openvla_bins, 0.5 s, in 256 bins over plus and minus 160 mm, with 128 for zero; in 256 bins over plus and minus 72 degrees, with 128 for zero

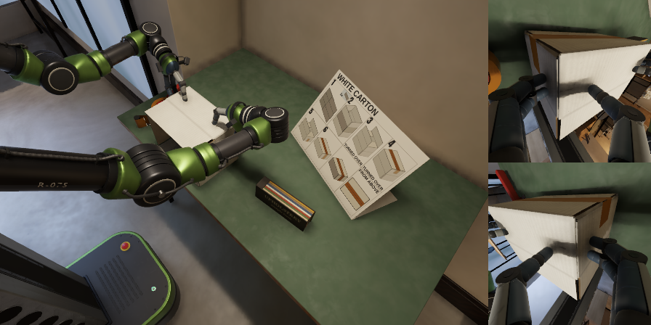R -74 -105 907, -52 23 82, 57 81 13, 53, tips 0 -34 145, 12 37 147, -12 34 146. L -231 -236 1002, 27 90 35, 57 15 -81, 61, tips 0 37 145, 12 -42 147, -12 -40 147. Base. Camera 855, 0 -58 -81

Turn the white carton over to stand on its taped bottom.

128 128 127 128 128 128 78 128 128 128 128 128 128 128 128 128 128 128 128 128 128 128 93 128 128 128 128 128 128 128 128 128 128 128 128
